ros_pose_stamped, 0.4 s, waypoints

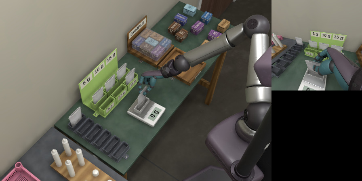R 513 245 147, -26 55 -79, 89 46 3, 3, tips 15 38 124, 24 56 125, 7 56 125, -10 42 57, -22 41 52. Base. Camera -320 757 1497, 51 -29 -81, -49 -87 0
pose: {position: {x: 0.5130, y: 0.2454, z: 0.1470}, orientation: {x: -0.488, y: -0.811, z: -0.180, w: 0.266}}
gripper: {position: 0.0033}
thumb: {thumb_x: 0.0145, thumb_y: 0.0375, thumb_z: 0.1244}
index: {index_x: 0.0235, index_y: 0.0557, index_z: 0.1255}
middle: {middle_x: 0.0066, middle_y: 0.0560, middle_z: 0.1253}
ring: {ring_x: -0.0097, ring_y: 0.0422, ring_z: 0.0571}
little: {little_x: -0.0218, little_y: 0.0412, little_z: 0.0522}
base: {forward: 0.0000, left: 0.0000, turn_left: 0.000}

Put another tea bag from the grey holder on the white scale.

pose: {position: {x: 0.5130, y: 0.2454, z: 0.1210}, orientation: {x: -0.492, y: -0.810, z: -0.180, w: 0.265}}
gripper: {position: 0.0000}
thumb: {thumb_x: 0.0158, thumb_y: 0.0442, thumb_z: 0.1220}
index: {index_x: 0.0229, index_y: 0.0523, index_z: 0.1243}
middle: {middle_x: 0.0061, middle_y: 0.0525, middle_z: 0.1234}
ring: {ring_x: -0.0099, ring_y: 0.0415, ring_z: 0.0577}
little: {little_x: -0.0212, little_y: 0.0404, little_z: 0.0528}
base: {forward: -0.0004, left: -0.0002, turn_left: 0.000}
